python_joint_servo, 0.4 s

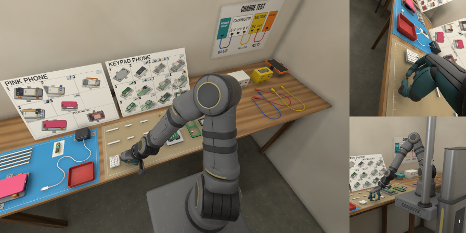R joints 24 36 54 139 24 -14 -65, 334 229 9, 0 0 -100, 55 84 0, 3, tips 15 27 90, 15 50 91, 6 37 56. Torso joints 528. Base. Camera 11 134 692, 59 -21 -78, -33 -94 0
arm.servo_j([0.426, 0.630, 0.951, 2.425, 0.413, -0.236, -1.137])
arm.gripper.move(0.003)
arm.move_thumb(0.015, 0.027, 0.090)
arm.move_index(0.015, 0.050, 0.091)
arm.move_middle(0.006, 0.037, 0.056)
torso.move(0.528)
base.move(0.000, 0.000, 0.000)

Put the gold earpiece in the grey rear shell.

arm.servo_j([0.728, 0.595, 1.048, 2.347, 0.252, 0.077, -1.232])
arm.gripper.move(0.000)
arm.move_thumb(0.015, 0.029, 0.089)
arm.move_index(0.016, 0.048, 0.090)
arm.move_middle(0.005, 0.036, 0.057)
